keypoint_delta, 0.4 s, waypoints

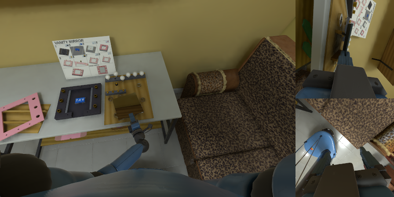R 510 767 -93, 0 100 0, 90 0 -44, 94. L -111 830 399, -36 14 92, -5 -99 14, 4. Base. Camera 884, 0 84 54, 100 0 0

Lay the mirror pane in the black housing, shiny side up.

R500500500 L469456503504502500504493502 B500500500
